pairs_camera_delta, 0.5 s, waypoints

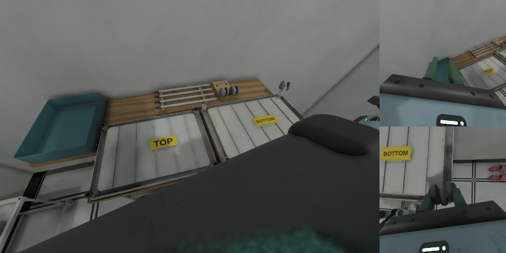R 580 7 532, -26 7 96, 89 -36 27, 38. L -494 -58 2, 0 -57 82, 89 38 26, 26. Base. Head -23 54. Camera 525, 0 -58 -81

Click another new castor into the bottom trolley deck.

R: position x=+0 y=+14 z=+20 rotation rx=-0.5 ry=+0.4 rz=-0.2 grip=-10 | L: position x=+0 y=+0 z=+0 rotation rx=+0.3 ry=+0.2 rz=+0.1 | base forward=+0 left=+1 turn_left=+0.0
